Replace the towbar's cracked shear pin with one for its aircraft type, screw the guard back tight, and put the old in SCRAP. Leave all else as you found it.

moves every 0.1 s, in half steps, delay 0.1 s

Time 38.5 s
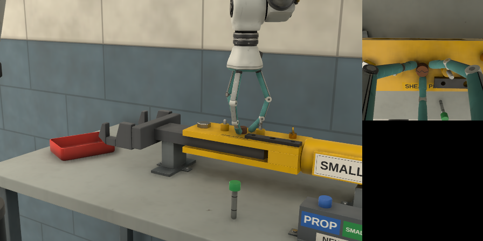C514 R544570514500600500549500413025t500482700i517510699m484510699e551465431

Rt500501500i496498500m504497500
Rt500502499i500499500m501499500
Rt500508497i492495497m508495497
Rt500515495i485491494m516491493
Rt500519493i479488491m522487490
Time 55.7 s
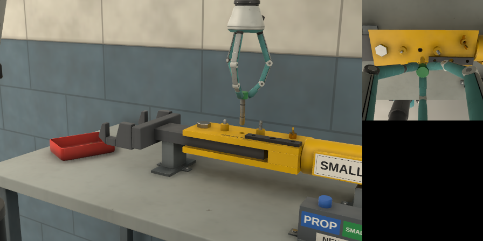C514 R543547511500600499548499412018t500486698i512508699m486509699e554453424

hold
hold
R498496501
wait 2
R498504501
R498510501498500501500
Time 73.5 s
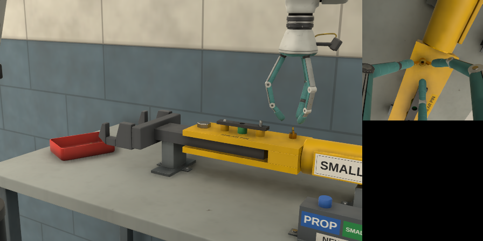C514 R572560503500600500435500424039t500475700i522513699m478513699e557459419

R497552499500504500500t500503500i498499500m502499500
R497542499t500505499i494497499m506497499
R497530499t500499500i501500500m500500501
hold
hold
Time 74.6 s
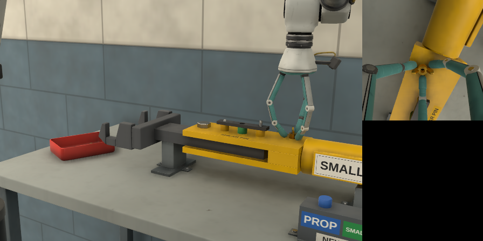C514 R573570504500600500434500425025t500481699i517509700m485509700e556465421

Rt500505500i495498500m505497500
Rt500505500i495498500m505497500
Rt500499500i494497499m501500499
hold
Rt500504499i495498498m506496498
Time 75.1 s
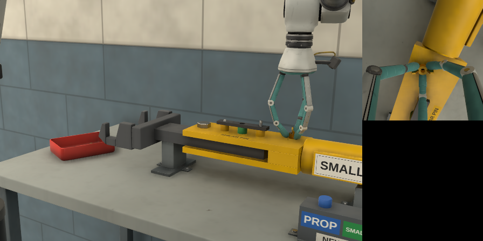C514 R573570504500600500434500425016t500486700i512507700m488507701e556465421

Rt500510497i491495496m512493496
Rt500511497i491495496m513492496
Ri490494496
hold
hold
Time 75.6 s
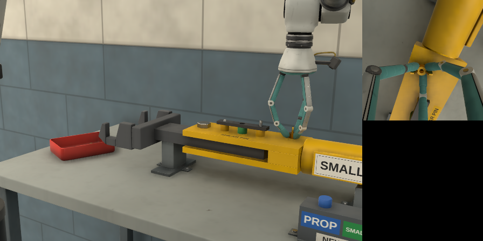C514 R573570504500600500434500425013t500486699i510505699m489507700e556465421

R497486499i490494496m512491495
R497472499t500510497
R493456499i489494496m513491495
R487446499
R469448505i489493495m513490494
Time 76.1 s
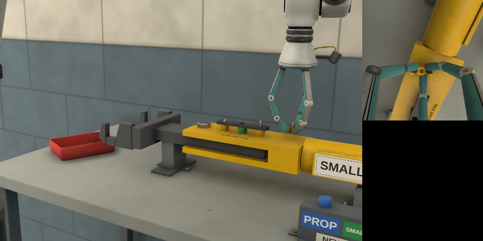C514 R572566503500600500434500425012t500486699i509505699m489507700e556463420

R448456512t500511496m514490494
R426470516i488493495
R414480519
R418488517
R434490514m515489494
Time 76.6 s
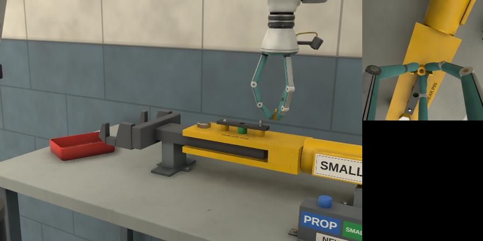C514 R561559506500600500434500425012t500487699i509505699m489507700e556458421

R458494508t500512497e494490511
Rt500512496i487492495m515489493e497498508
hold
hold
hold
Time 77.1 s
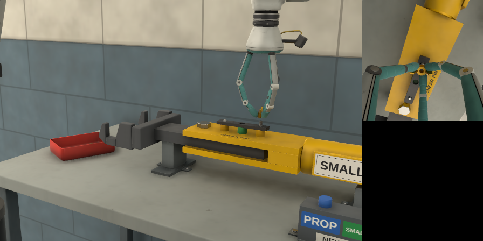C514 R554559508500600500434500425012t500487699i509505699m490507700e555456423

R497496499
hold
R497500497
R498504496
R498506495
R498508496
R497512497
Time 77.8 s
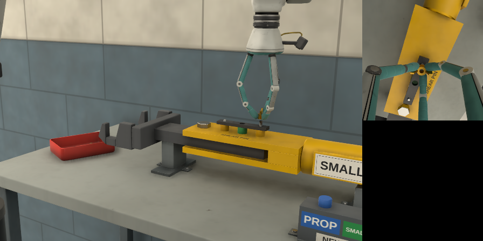C514 R554560507500600500434500425012t500487699i509505699m490507700e555457423

R497514499
R497512499
R497508499
hold
hold
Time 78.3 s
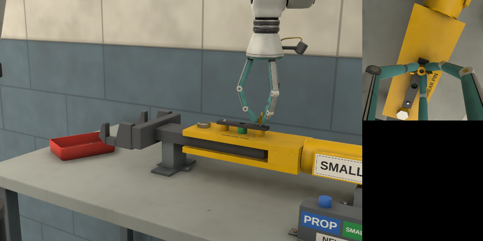C514 R554562507500600500434500425012t500487699i509505699m490507700e555458423

hold
Rt500509497i491494496m512491495
R497498499t500503499i497498499m504497499
Rt500499500i501500500m499500500
Rt500499500i501501500m499501500
Rt500498500i502501500m499501500
Rt500498500i502501500m499501500
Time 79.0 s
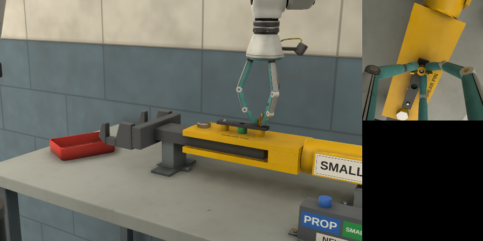C514 R554563507500600500434500425016t500484700i511506699m487509700e555458423

Rt500495500i506503500m495503500
Ri506504500m494502499
Ri505503500m496501499
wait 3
R496490500t500496500i503502500m497502500
R496480500
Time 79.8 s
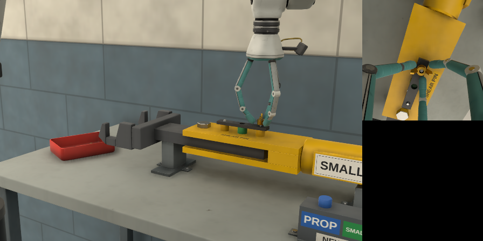C514 R554563507500600500434500425029t500479700i518510699m482510699e555458423

R496468500502498499500
R497460497505498496500
R495458498511498491500i501500500
R492462497518496486500
R488470497526494480500
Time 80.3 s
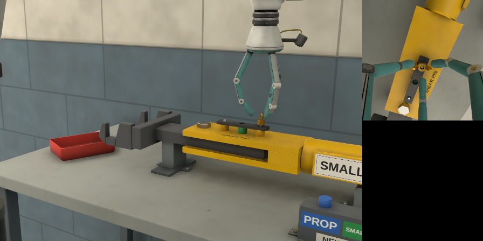C514 R554557507502600503434503425036t500476700i521512700m479512699e556455421

R485476496533490476500
R484478494536490473500e516472438
R484480494538490472500e512472444
R483482497537490470500
R483482497535490471500
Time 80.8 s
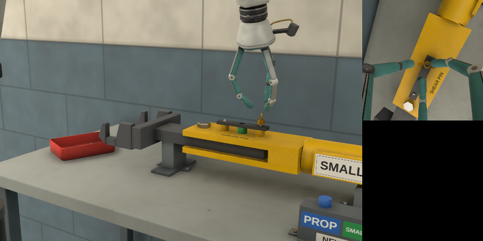C514 R553552508518595525442531425036t500476700i521512700m479512699e559449410

R486486498531492475500
R488488497524494480500
hold
R494494501508498492500
hold
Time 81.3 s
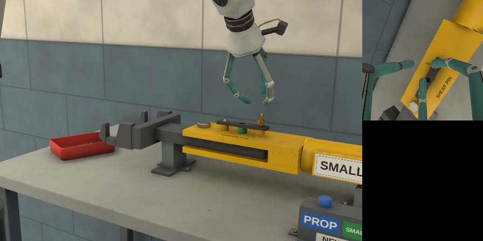C514 R552549509531584545452554431036t500476700i521512700m479512699e560447403

hold
R497496499500500500500
hold
hold
hold
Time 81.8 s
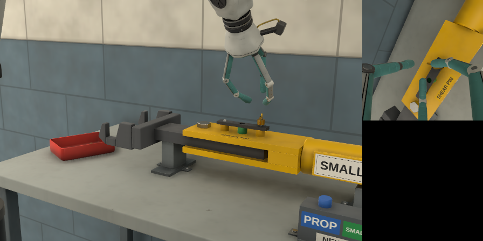C514 R552549509531583546453556431036t500476700i521512700m479512699e560447403

R496498500t500506501i499500501m501499501
Rt500530503i500502507m499500507
Rt500562497i484496511m513491511
Rt500584479i476493510m520487511
Rt500567474i478493505m518488505
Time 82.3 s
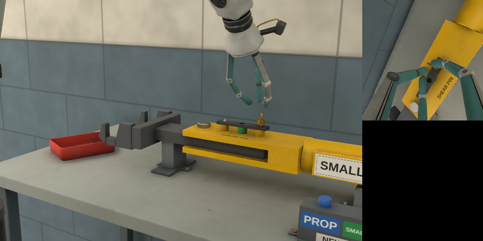C514 R552549509531583546453556431028t500522702i516512710m483509709e560447403

Ri488496501m510494501
Rt500511493m502499500
Rt500498501i497498499m500502500
Rt500483511i493493489m508498489
Rt500455521i505497466m499503466
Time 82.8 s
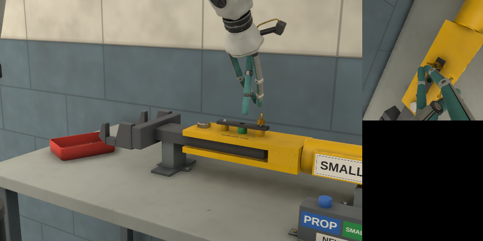C514 R552549509531583546453556431045t500572679i500508713m494500713e560447403

Rt500443519i512500442m492509443
Rt500451510i514502450m489512447
Ri510502471m487511471
Rt500481504i504504491
Rt500492500i504501494m496503497
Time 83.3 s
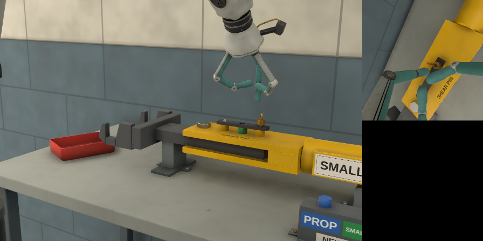C514 R552549509531583546453556431009t500506700i511507652m489506648e560447403

Ri502500494
R502504495
R509514485
R515528476
R523540468
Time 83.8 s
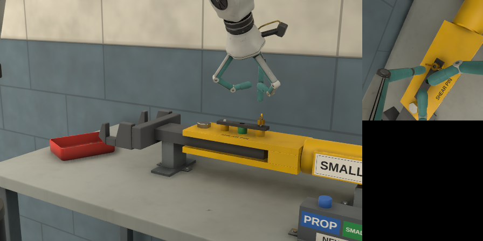C514 R553550508531583546453556431009t500500699i514508646m486508646e560447403

R520548471e510538469
R513548481e509544476
R505540491e506536489
R500530496
R497520497
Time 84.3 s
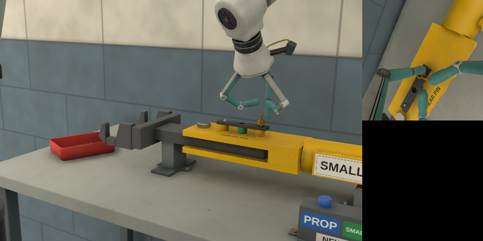C514 R557560504531583546453556431009t500500699i514508646m486508646e562454399

hold
hold
hold
hold
R489496496
R479496492
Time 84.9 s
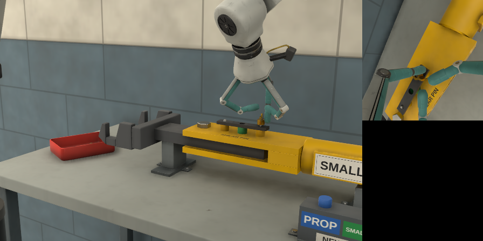C514 R557562503531583546453556431009t500500699i514508646m486508646e562456399

R468496492
R462498497
R461498511
R465498524
R474498536e492502541
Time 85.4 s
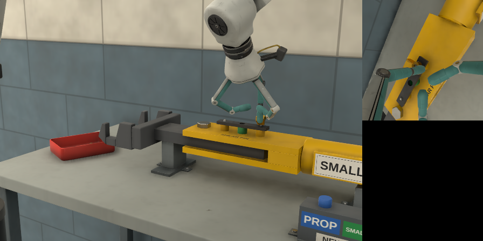C514 R551562503532583546453556431009t500499700i514508646m486508646e562456400

R486498543t500501500e491498539
R505498541
R522498534
R533498520502502499500t500496502
R540498506t500495502
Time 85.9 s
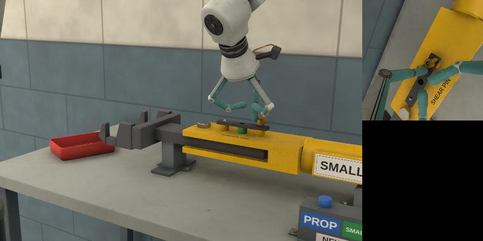C514 R551562510531583546453555431011t500504698i514508646m486508646e560456408

R538498487t500494502
R533498472t500495502
R521498460t500496501
R506498456e507496462
R488498459
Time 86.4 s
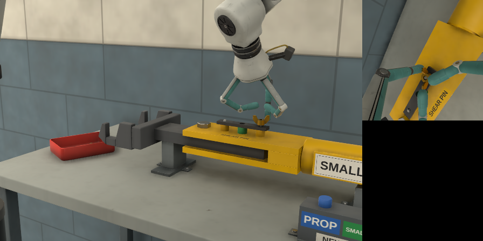C514 R558562507532583546453556432011t500496701i514508646m486508646e561456403

R472498467t500503499
R461498480t500504499
R456498494t500506498
R457498511t500507498
R459498525t500508497
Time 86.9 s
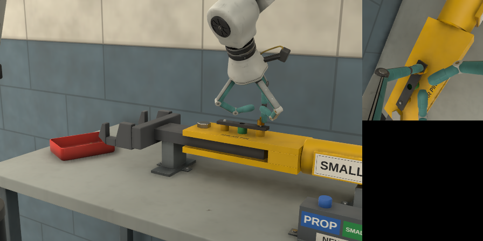C514 R553562502533583546452556432012t500495701i514508646m486508646e562456400

R469498538
R486500543
R509498540t500498501
R523498531t500496502e497496512
R534498518t500494502
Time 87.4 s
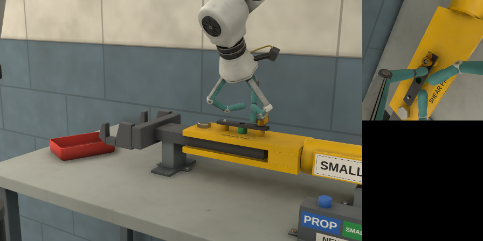C514 R550562509532583546453556432012t500505698i514508646m486508646e560457407

R540498506t500493503
R538498487t500493503
R533498472t500495502
R521498460t500496501
R505498456
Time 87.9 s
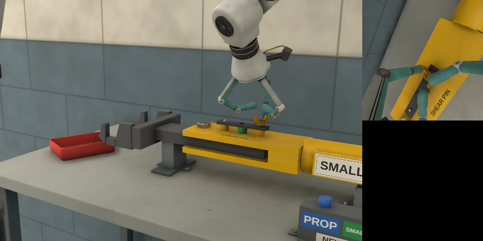C514 R557562509532583546453556432011t500497701i514508646m486508646e561456405

R486498458t500501500
R472498467t500503499
R461498480t500505498
R456498494t500507497e498498514
R457498511t500508497
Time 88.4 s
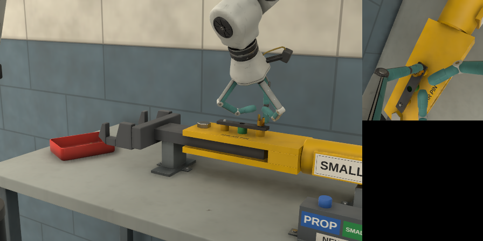C514 R554563503532583546453556432012t500495701i514508646m486508646e562457399

R461498526t500507498
R473498538t500505498
R489496544
R507496541500498500500
R522496534t500497502
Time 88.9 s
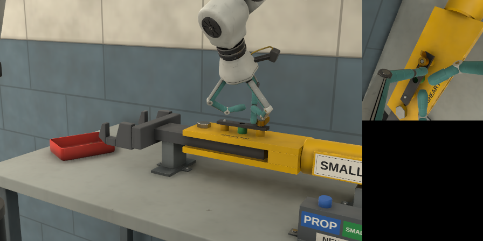C514 R550563508532583546453556432012t500505697i514508646m486508646e561457406

R532498518
R539498504t500493503
R540498487t500492503e507500471
R534500469t500493502e508498464
R521498460t500495502e508496459
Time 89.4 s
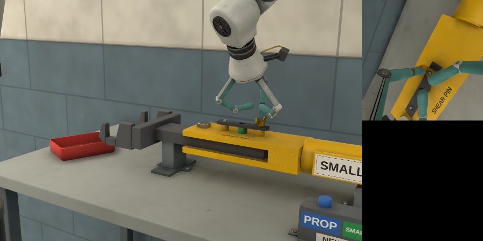C514 R556563510532583546453556432009t500500700i514508646m486508646e561457406

R505498456
R484498459t500501500
R472498467t500503499
R461498480t500505498
R455498496t500506498
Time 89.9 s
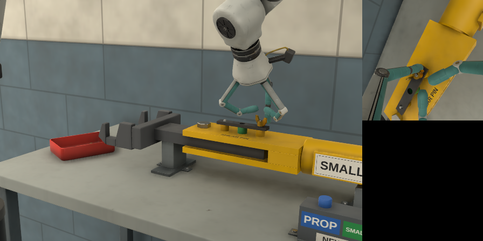C514 R556563503532583546453556432012t500494702i514508646m486508646e562456399

R456498513t500507497
R461498526t500507498
R475498537t500505498e491498543
R491496543
R508496542
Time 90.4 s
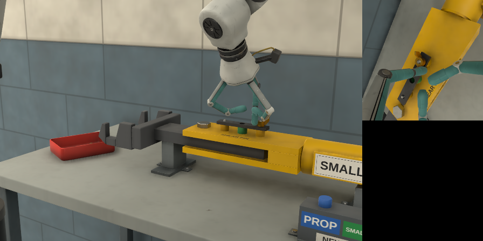C514 R550563506532583546453556432011t500504698i514508646m486508646e561457404

R524496533t500497501
R534498518t500495502
R541498504t500493503
R540498487t500492504
R533498470t500493503
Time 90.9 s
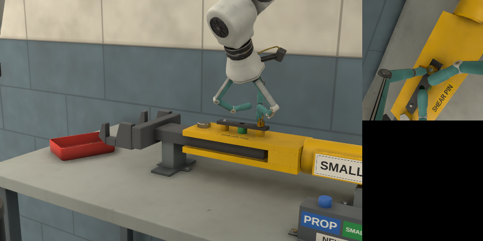C514 R554563511531583546453556431011t500503699i514508646m486508646e560457407

R519498459
R504498455t500498500
R484498459t500501499e505498472
R472498467t500503498
R466496478t500505498
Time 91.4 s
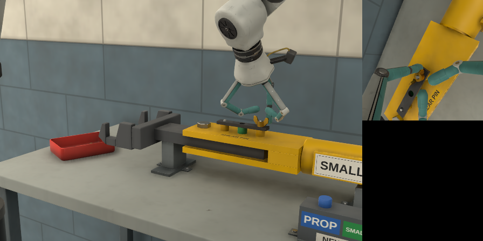C514 R557563504532583546453556432013t500494702i514508646m486508646e562457400

R466496489t500506498
R469496499t500507498
R471498509t500507498
R472498515t500508497
R472498517t500508497
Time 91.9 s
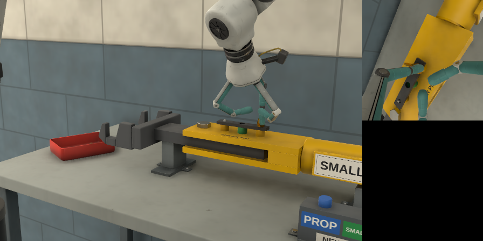C514 R552563502532583546453556432010t500497701i514508646m486508646e562457400

R480496518t500505498
R481496517
R481496515
hold
Rt500501500
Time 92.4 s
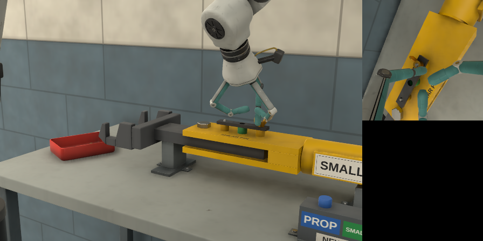C514 R551563504533583545452556432011t500503698i514508646m486508646e561457403

Rt500500501
Rt500499501
hold
R483498510t500498501
R486498504
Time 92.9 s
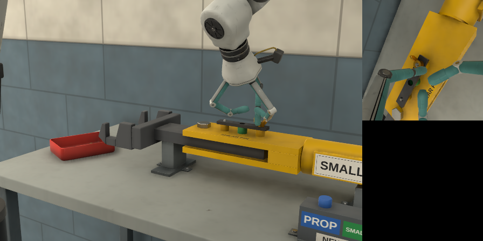C514 R551563504533583545452556432011t500503699i514508646m486508646e561457404

R489494496t500497501
R493482490
R494464487t500498500e505482463
R494436487e503468463
R489412485e503462457
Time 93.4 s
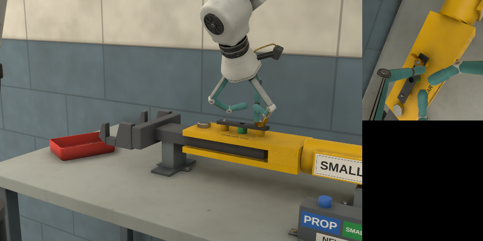C514 R550560503532583546453556432009t500500700i514508646m486508646e562456401

R479386483e501454453
R471380480e499456454
R470390481t500501500e497456460
R475416483
R483448490
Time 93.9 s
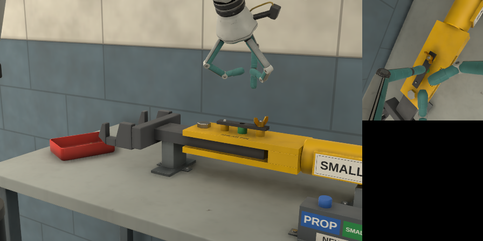C514 R546539499532583546453556432009t500500700i514508646m486508646e562447393

hold
hold
hold
hold
Rt500497501i501501503m499500503
Rt500478506i509506522m491505522
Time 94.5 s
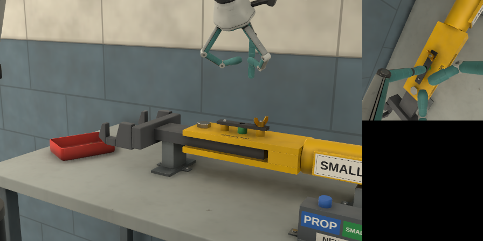C514 R545534498532583546453556432009t500500700i514508646m486508646e562444391

Rt500444508i533519546m467519546
Rt500428503i557533547m443533547
Rt500430494i551529529m449530529
Rt500458491m471517508
Ri514508500m486508500
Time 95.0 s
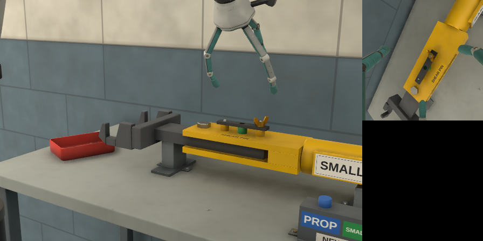C514 R545534498532583546453556432159t500414703i574543700m426543700e562444391

Rt500495498
hold
hold
hold
hold
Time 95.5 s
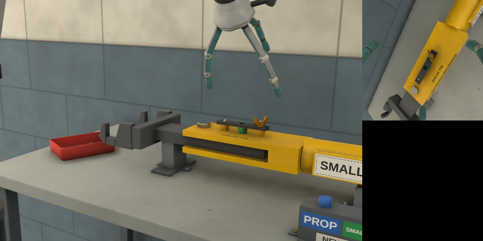C514 R545534498532583546453556432175t500403699i583548700m417548700e562444391

hold
hold
hold
hold
hold
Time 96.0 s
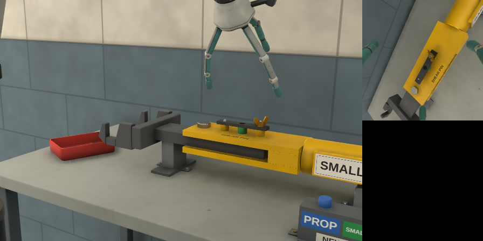C514 R545534498532583546453556432175t500403699i583548700m417548700e562444391

done
